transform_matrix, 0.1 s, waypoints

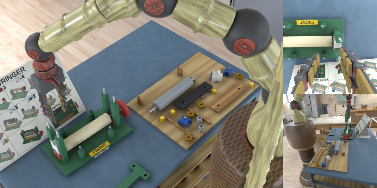R 633 380 1113, 0 1 -100, 3 100 1, 44. Base. Camera -245 782 2110, 52 -47 -71, -70 -71 -4
matrix: -1.000 0.027 0.004 0.633 0.027 1.000 0.006 0.380 -0.004 0.006 -1.000 1.113; gripper: 0.044
base: 0.000 0.000 0.000

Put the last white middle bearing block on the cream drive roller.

matrix: -0.991 -0.134 -0.005 0.603 -0.134 0.991 0.003 0.244 0.004 0.003 -1.000 1.097
